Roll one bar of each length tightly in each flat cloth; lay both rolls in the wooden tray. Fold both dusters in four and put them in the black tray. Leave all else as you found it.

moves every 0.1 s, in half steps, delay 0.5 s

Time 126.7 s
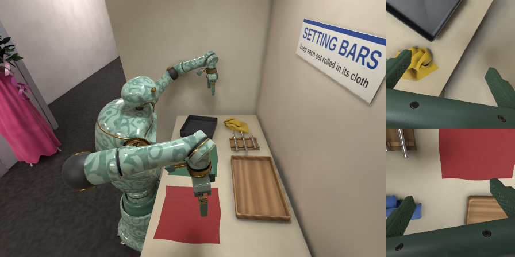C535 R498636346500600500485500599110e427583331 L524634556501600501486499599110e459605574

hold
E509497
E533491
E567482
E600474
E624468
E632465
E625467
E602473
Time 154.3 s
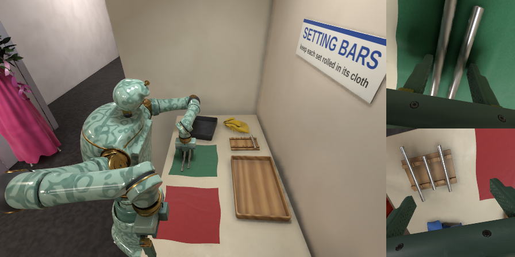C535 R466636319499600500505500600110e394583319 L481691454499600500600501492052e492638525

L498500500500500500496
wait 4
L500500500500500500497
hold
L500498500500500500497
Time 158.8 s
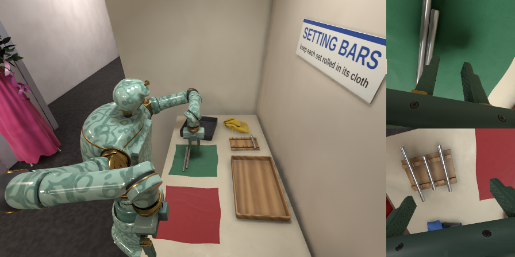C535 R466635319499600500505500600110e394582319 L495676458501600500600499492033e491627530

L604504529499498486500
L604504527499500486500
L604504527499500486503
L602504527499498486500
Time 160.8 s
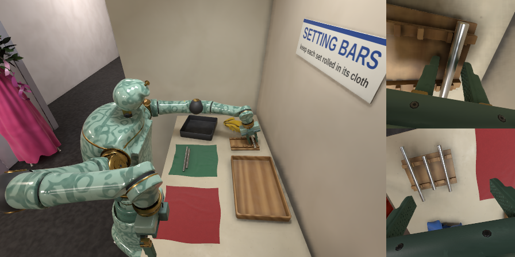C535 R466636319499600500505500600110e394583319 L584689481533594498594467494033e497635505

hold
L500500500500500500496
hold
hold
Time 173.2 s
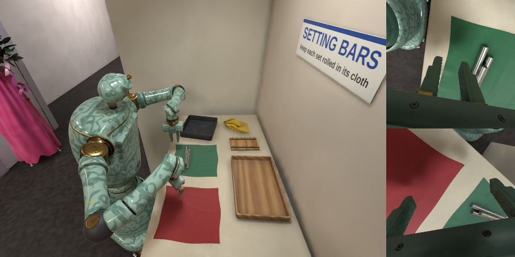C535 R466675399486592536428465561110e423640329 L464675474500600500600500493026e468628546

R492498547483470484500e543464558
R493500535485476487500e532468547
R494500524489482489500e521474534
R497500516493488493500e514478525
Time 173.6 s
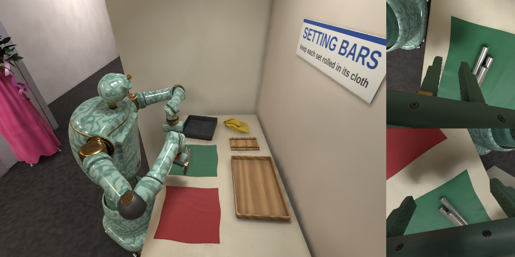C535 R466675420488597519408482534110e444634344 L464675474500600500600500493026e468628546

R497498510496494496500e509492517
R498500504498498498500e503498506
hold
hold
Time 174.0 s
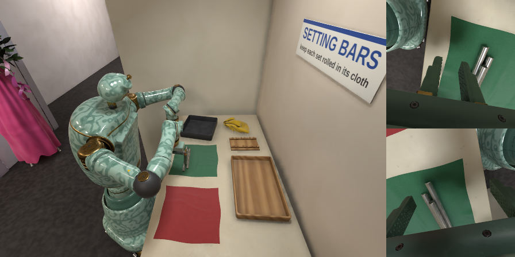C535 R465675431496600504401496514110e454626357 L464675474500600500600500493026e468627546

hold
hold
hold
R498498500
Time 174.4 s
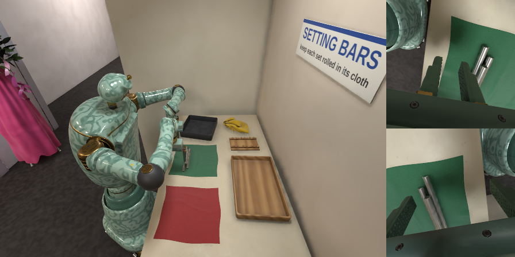C535 R464675433500600500400500508110e456624361 L464675474500600500600500493026e468628546

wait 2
R498500502500500500472 L500502500
R497512506 L506520497
R497526510500500500460 L513542493500500500497
R495534512 L515552489
R495532512500500500472 L513550491
R495532510 L509536495498502498500
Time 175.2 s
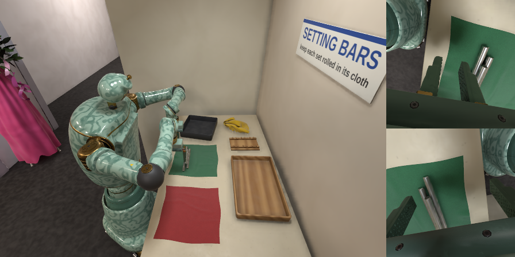C535 R464675433500600500400500508095e456624361 L464675474500600500600500493026e468628546

R497532510500500500496 L502526498
R497532508 L500518498
R498530504 L498518500
R498530502 L498518500
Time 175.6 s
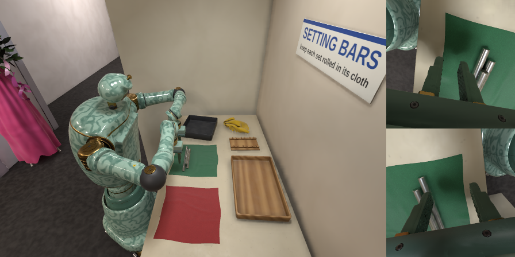C535 R463681435500600500400500508040e457627362 L467684473499600501600501493023e468632545

R498526500 L500516500
R498516500 L500510500
hold
hold
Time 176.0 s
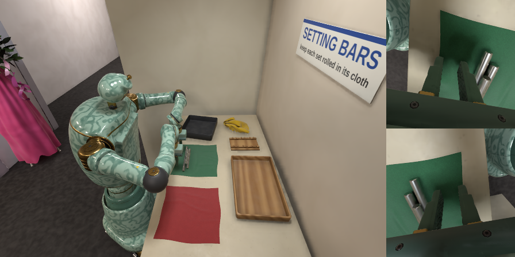C535 R463688437500600500400500508024e458632364 L467690472500600500600500492023e468636545

hold
R500500500
R500502500 L498502500
R498504500
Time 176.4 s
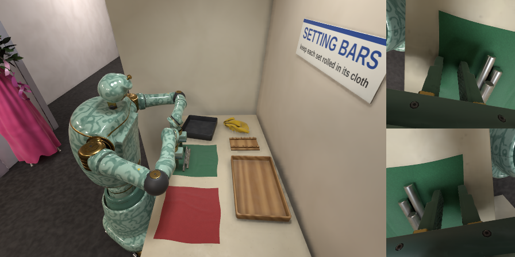C535 R463692437500600500400500508024e458636364 L467693472500600500600500492023e468638545

R498504500 L498504500
R498504500 L500504500
R500504500 L500504500
R500504500 L500504500
R500504500
R500506500500500500496 L500504500500500500497
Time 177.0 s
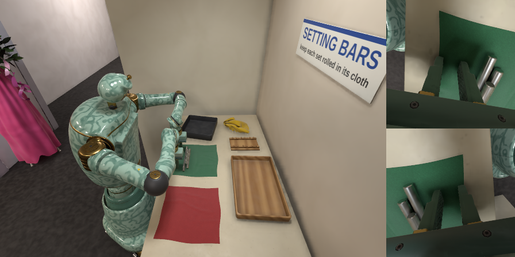C535 R463693437500600500400500508024e458636364 L467693472500600500600500492023e468638545

R502504500 L502504500
R502504500500500500496 L504504500500500502495
R504504500
R504504500500500500497 L504504500500500500497
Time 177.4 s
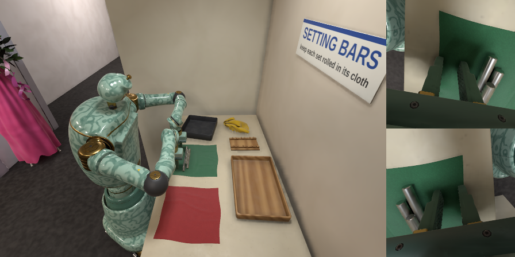C535 R463693437500600500400500508024e458637364 L467693472500600500600500492023e468638545

R504504498
R504502498500500500496 L504504500500500500497
R506504499 L504504500
R506504501500500500497 L504504500500498500497
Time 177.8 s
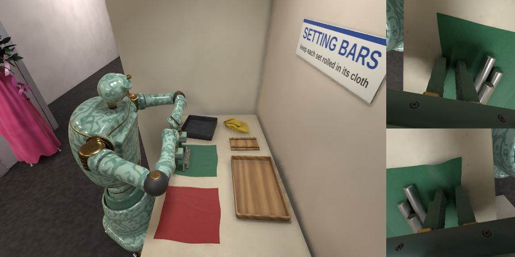C535 R463693437500600500400500508016e458637364 L468693472500600500600500492015e468638545

L504502500
R504504498500500500505 L506504501500500500504
R504502498
R504504498500500500497 L504504500502500500497
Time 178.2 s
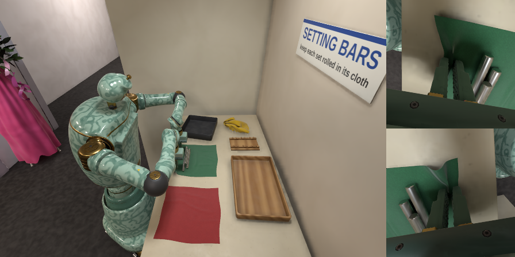C535 R464693437500600500400500508009e458637364 L468693472500600500600500492009e468638545

R504504500500500500497
L502502500500500500500
L502504500500500500504
hold
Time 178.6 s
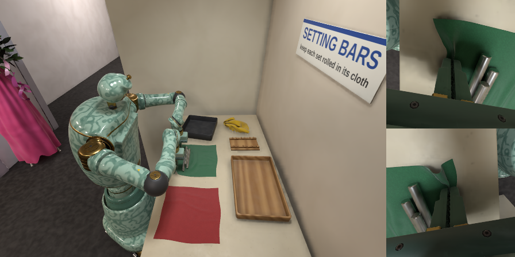C535 R464693437500600500400500508002e458637364 L469693472500600500600500492003e468638545

R500502500500500500504
hold
R500504500
hold
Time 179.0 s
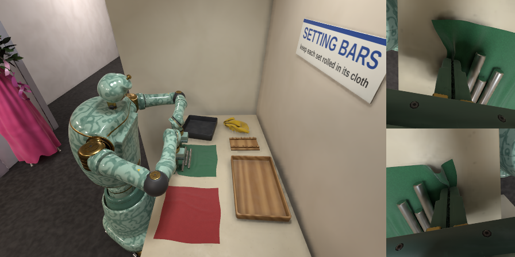C535 R465693437500600501400500508002e458637364 L470693472500600500600500492002e468638544

hold
hold
hold
R502498498500500504500 L502498500500500504500
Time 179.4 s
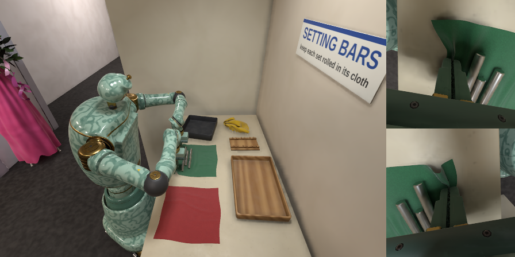C535 R465693437500600500400500508002e458637364 L470693472500600500600500492002e468638544

R506490499499500506500 L504490500499500506500
R508484499499500508500 L506486501499500508500
R508484499499500510500 L504484498499500510500
R508486499501500514500 L508486499501500514500
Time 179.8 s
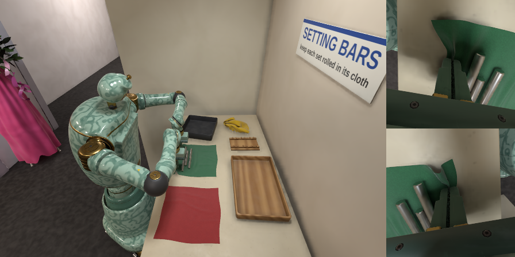C535 R465693437500600500400500508002e458637364 L470693472500600500600500492002e468638544

R510488499501500516500 L510488499500500518500
R510490499500500518500 L510490501500500518500
R510490499502500518500 L510490501501500516500
R510490499502500518500 L512490499503500516500
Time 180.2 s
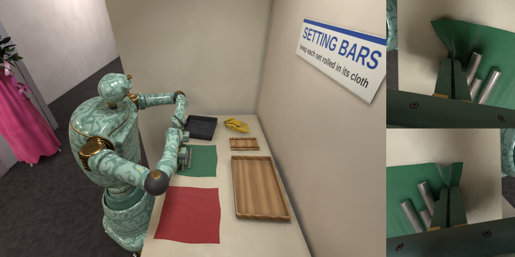C535 R466691437495600500400495508002e459635365 L471691472495600500600505492002e468637544

R512492499502500518500 L512492497502500518500
R512494499501500516500 L512494499500500518500
R512496499501500516500 L512496501500500518500
R512496501501500516500 L512498499501500516500
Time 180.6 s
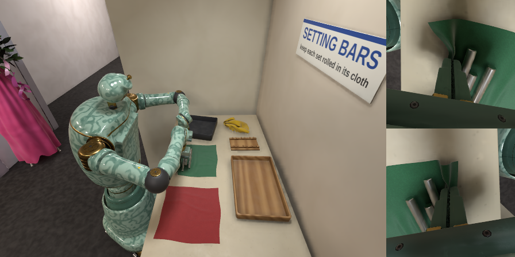C535 R468689436484599500402484508002e459634366 L472689472484599500598516492002e469637543

R514498499502500518500 L514498499503500516500
R514498499503500516500 L514498499503500516500
R512498499501500516500 L514498499501500516500
R512500499501500514500 L512500499501500514500
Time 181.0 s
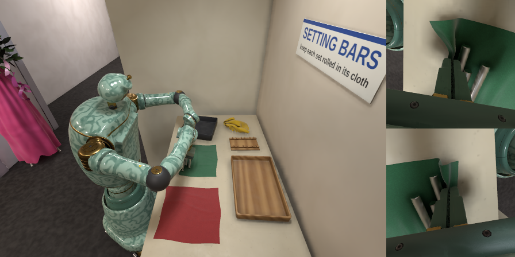C535 R471688436471596501404471507002e460634368 L475688472471596501596529492002e470636540

R514500499501500514500 L514500499501500514500
R514502499501500512500 L514502497501500514500
R514502499501502512500 L514502499501500514500
R514502499501500512500e504528520 L512502499501500512500
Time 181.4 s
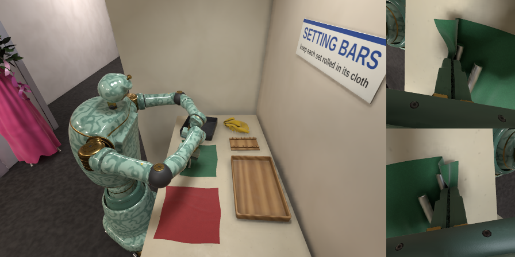C535 R474687436459591502409459507002e461634371 L478687472460591502591540493002e471635536

R514504497501500512500e502546520 L512502499501500510500
R508504497e501536514
L502500500500500502500
R498498500500500500500
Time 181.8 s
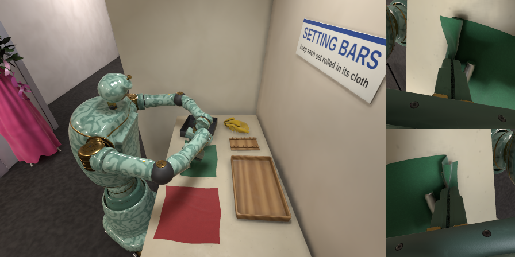C535 R477687436450587502414450507002e463634375 L481688471450586502586550493002e472635532

hold
hold
hold
hold
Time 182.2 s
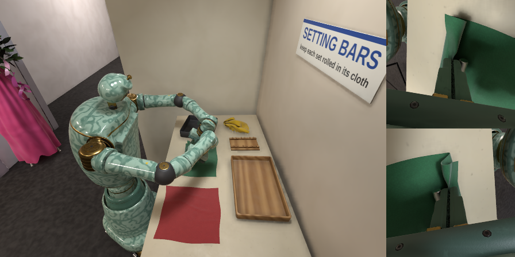C535 R480688436443582503418443507002e463640379 L484688471443582503582557493002e472634527

hold
L498498500500500502500
hold
hold
